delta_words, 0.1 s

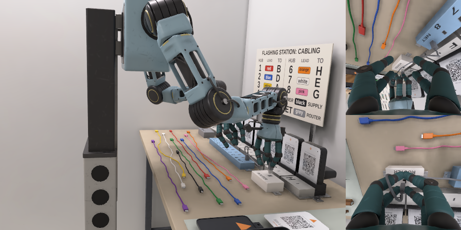R 325 323 940, -5 100 -8, -20 7 98, 0, tips 19 -4 129, 19 5 129, -19 8 130, -19 -13 131. L 242 288 1061, 33 87 -37, 75 0 66, 39, tips 19 28 131, 19 -28 131, -19 -27 131, -19 27 131. Base. Camera 407, 1 18 98, 100 -3 0

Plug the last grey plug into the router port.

R right 1 down 6 away 3 tipleft 1t500524484i500465473m500463472r500540471 Li500500500m500499499r500500500 B500500500
